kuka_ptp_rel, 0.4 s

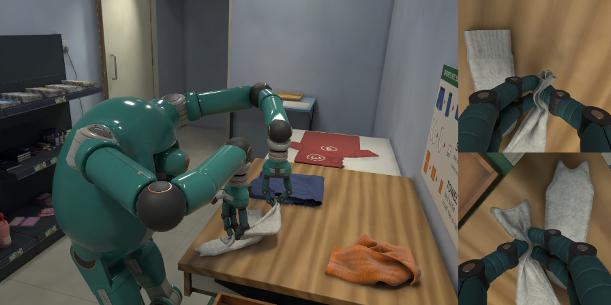R joints 86 55 -62 120 89 -95 -56, 390 -117 938, 0 0 -100, -75 66 0, 0, tips 0 -15 146, 12 1 147, -12 2 147. L joints 106 54 -86 104 -82 79 82, 459 106 938, 0 0 -100, 98 18 0, 0, tips 0 13 146, 12 -3 147, -12 -2 147. Torso joints 458. Base. Camera 623 -974 1476, -27 91 -33, 96 29 3

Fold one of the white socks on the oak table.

R: PTP_REL {A1 -0.77, A2 -0.50, A3 -0.30, A4 5.85, A5 -0.06, A6 0.02, A7 2.20}
R: GRIP(0.5)
L: PTP_REL {A1 0.41, A2 4.15, A3 -1.49, A4 10.29, A5 -1.16, A6 -2.14, A7 8.80}
L: GRIP(0.2)
